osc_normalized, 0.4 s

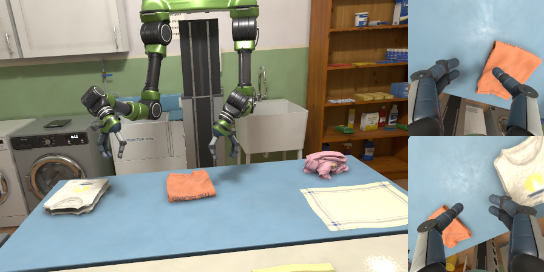R 541 -395 1062, 20 0 -98, -49 -87 -10, 46, tips 0 -32 145, 12 31 146, -12 31 147. L 498 44 1001, 9 -3 -100, 32 -94 5, 59, tips 0 39 146, 12 -38 146, -12 -37 146. Base. Camera 1626 -99 1458, -95 5 -31, 8 100 -6

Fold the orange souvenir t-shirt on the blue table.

[-0.013, -0.014, 0.002, 0.003, -0.003, 0.000, 0.28, 0.000, 0.000, 0.000, 0.000, 0.000, 0.000, 0.000, 0.000, 0.000, -0.012, -0.013, 0.007, 0.003, -0.003, 0.000, 0.05, 0.000, 0.000, 0.000, 0.000, 0.000, 0.000, 0.000, 0.000, 0.000, -0.273, -0.464, 0.056]
